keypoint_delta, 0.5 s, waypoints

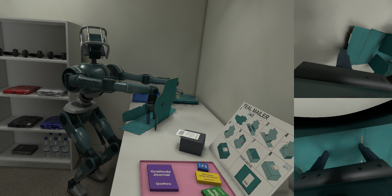R 62 487 1273, 2 100 -1, -42 0 -91, 95. L 219 476 1596, -18 93 -31, -46 -36 -81, 0. Base. Camera 502, 2 25 97, 100 -7 0

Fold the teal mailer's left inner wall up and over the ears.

R499518502496502502496497492 L484459471466456443479486465 B500500500
